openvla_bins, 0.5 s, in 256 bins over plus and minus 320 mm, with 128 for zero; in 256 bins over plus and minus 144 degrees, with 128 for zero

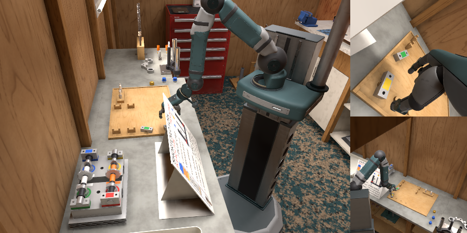R -29 -2 1323, -5 65 76, -99 6 -13, 47, tips 15 4 124, 15 89 125, 6 43 74. Base. Camera 846, 2 -81 -58

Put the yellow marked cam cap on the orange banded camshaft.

129 141 131 136 118 123 124 128 128 128 128 128 128 128 128 128 128 128 128
